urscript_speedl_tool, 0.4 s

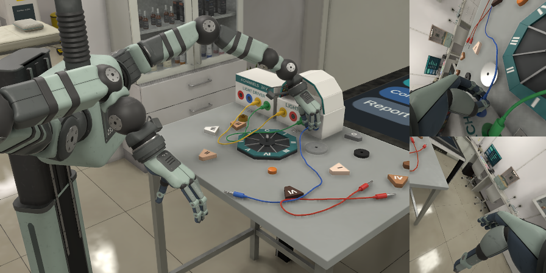R -61 518 739, 0 100 0, 88 0 -48, 81, tips 13 -10 103, 18 89 104, 3 90 105, -11 90 102. L 330 667 1391, 19 97 18, -57 -4 82, 6, tips 17 -30 105, 22 -47 106, 7 -50 106, -9 -36 47. Base. Camera 718, -1 45 89, 100 3 0

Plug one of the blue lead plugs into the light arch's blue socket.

speedl(in_tool([0.004, 0.001, 0.000, 0.00, 0.00, 0.00]), a=5) # right
rq_move(0) # right
set_thumb([0.000, 0.000, 0.000]) # right
set_index([0.000, 0.000, 0.000]) # right
set_middle([0.000, 0.000, 0.000]) # right
set_ring([0.000, 0.000, 0.000]) # right
speedl(in_tool([0.032, -0.005, -0.006, -0.01, 0.00, -0.02]), a=5) # left
rq_move(255) # left
set_thumb([-0.004, 0.048, 0.018]) # left
set_index([0.005, -0.035, 0.009]) # left
set_middle([0.001, -0.031, 0.008]) # left
set_ring([0.001, 0.003, 0.012]) # left
set_base([0.000, 0.000, 0.002])
